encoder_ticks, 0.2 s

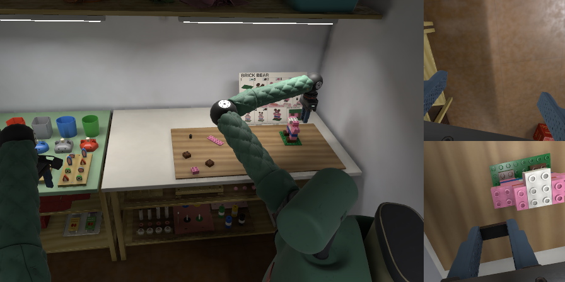R joints 105 48 72 95 -100 -96 18, 20 -987 182, 0 1 -100, 30 -95 -1, 31. L joints 113 15 -93 71 110 -99 57, 865 -51 326, 0 0 -100, 0 100 0, 110. Torso joints 453. Base. Camera 268 564 1071, 12 -81 -58, -98 -18 6
3239,2590,2872,3128,905,955,2253,31,3330,2221,990,2861,3296,917,2701,110,453,0,0,2048

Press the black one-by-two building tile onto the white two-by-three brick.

3239,2581,2881,3078,917,954,2321,21,3330,2221,990,2861,3296,918,2701,110,453,0,0,2048
